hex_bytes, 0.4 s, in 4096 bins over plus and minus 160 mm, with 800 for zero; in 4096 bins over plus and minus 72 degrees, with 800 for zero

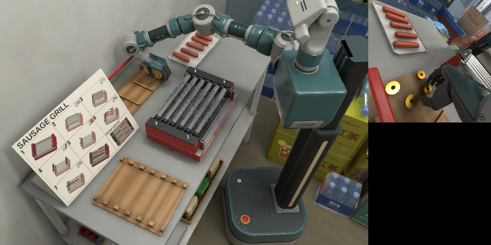R -109 1169 1178, 0 100 -1, 100 0 3, 38, tips 15 20 124, 21 73 125, 4 73 126, -13 74 122, -28 76 109. Base. Camera 1196, 1 79 61, 100 -1 0

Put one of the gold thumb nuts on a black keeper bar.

80480581B80A80C8009B2800800800800800800800800800800800800800800800800800800
